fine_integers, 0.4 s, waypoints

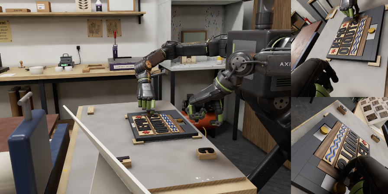R 452 -116 29, 0 1 -100, 5 100 1, 10, tips 13 30 107, 19 64 109, 6 45 62, -10 43 56, -22 41 51. L 358 240 106, 0 0 -100, -71 71 0, 21, tips 16 -22 107, 17 -71 108, 6 -44 74, -10 -40 66, -21 -39 59. Base. Camera 657 906 386, -17 -95 -26, -98 18 -2
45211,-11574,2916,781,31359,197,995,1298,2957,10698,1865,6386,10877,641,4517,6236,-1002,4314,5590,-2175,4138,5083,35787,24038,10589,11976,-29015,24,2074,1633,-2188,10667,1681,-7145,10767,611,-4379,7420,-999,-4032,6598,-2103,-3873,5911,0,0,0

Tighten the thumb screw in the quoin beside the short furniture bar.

45374,-11616,2876,-2331,31306,214,1980,1326,2128,10705,1890,7250,10836,642,4468,6481,-996,4164,5690,-2117,4093,5126,35809,24010,10588,11976,-29012,27,2072,1628,-2183,10666,1682,-7150,10763,613,-4360,7258,-1003,-4029,6528,-2068,-3876,5910,-12,-13,-3
